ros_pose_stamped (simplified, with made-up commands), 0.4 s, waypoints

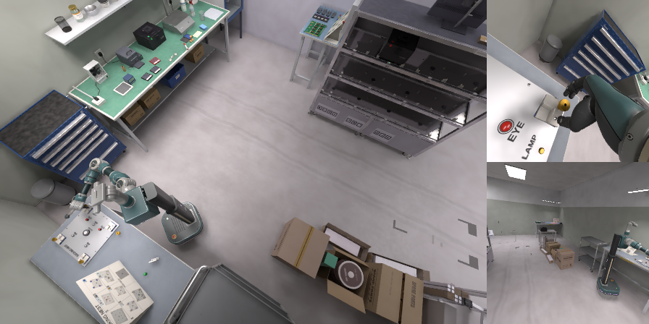R 527 -334 914, 0 0 -100, 51 -86 0, 47, tips 14 15 124, 24 75 126, 7 78 125, -10 41 62, -22 39 57. Base. Camera -444 620 2585, -21 -36 -91, -88 48 1
pose: {position: {x: 0.5269, y: -0.3335, z: 0.9143}, orientation: {x: -0.964, y: -0.265, z: 0.001, w: 0.000}}
gripper: {position: 0.0465}
thumb: {thumb_x: 0.0140, thumb_y: 0.0148, thumb_z: 0.1243}
index: {index_x: 0.0238, index_y: 0.0750, index_z: 0.1256}
middle: {middle_x: 0.0075, middle_y: 0.0776, middle_z: 0.1251}
ring: {ring_x: -0.0102, ring_y: 0.0411, ring_z: 0.0619}
little: {little_x: -0.0218, little_y: 0.0393, little_z: 0.0572}
base: {forward: 0.0000, left: 0.0000, turn_left: 0.000}

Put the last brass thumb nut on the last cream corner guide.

pose: {position: {x: 0.5282, y: -0.3335, z: 0.9129}, orientation: {x: -0.964, y: -0.266, z: 0.003, w: 0.002}}
gripper: {position: 0.0442}
thumb: {thumb_x: 0.0152, thumb_y: 0.0166, thumb_z: 0.1241}
index: {index_x: 0.0237, index_y: 0.0757, index_z: 0.1255}
middle: {middle_x: 0.0058, middle_y: 0.0765, middle_z: 0.1253}
ring: {ring_x: -0.0101, ring_y: 0.0407, ring_z: 0.0654}
little: {little_x: -0.0206, little_y: 0.0395, little_z: 0.0595}
base: {forward: 0.0004, left: -0.0003, turn_left: 0.001}
